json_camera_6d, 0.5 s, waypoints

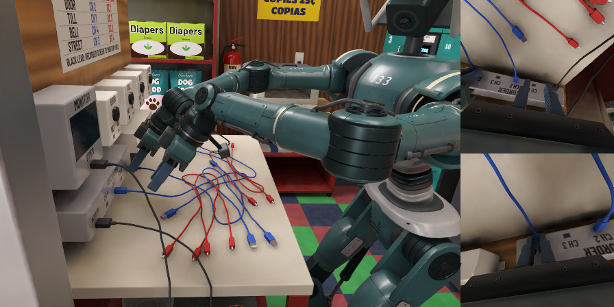R -256 31 864, -60 75 27, 5 38 -92, 14. L -157 57 685, -60 74 29, 6 40 -92, 29. Base. Camera 456, 4 -92 -38
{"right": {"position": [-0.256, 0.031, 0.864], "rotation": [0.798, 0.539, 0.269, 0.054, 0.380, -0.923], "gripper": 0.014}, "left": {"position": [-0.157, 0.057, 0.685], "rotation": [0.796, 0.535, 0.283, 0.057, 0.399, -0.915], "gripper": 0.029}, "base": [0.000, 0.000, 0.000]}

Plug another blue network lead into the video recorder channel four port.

{"right": {"position": [-0.254, 0.031, 0.864], "rotation": [0.795, 0.543, 0.271, 0.056, 0.380, -0.923], "gripper": 0.027}, "left": {"position": [-0.156, 0.057, 0.685], "rotation": [0.796, 0.536, 0.283, 0.057, 0.399, -0.915], "gripper": 0.029}, "base": [0.000, 0.000, 0.000]}
